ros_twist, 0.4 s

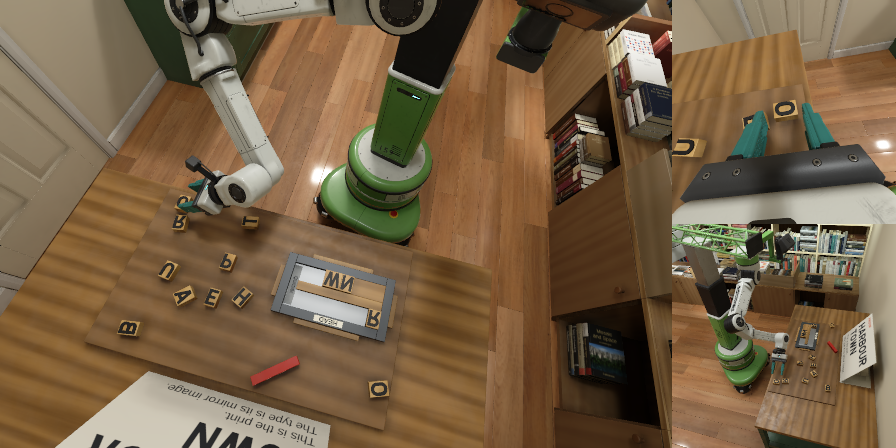R 687 -325 76, 23 -77 -59, -96 -29 0, 50. Base. Camera 862 156 794, -38 -16 -91, -49 87 6

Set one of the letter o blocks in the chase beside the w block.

twist: {linear: {x: 0.021, y: -0.081, z: -0.052}, angular: {x: 0.00, y: 0.01, z: 0.02}}
gripper: {position: 0.050}
cmd_vel: {linear: {x: 0.000, y: 0.000}, angular: {z: 0.000}}
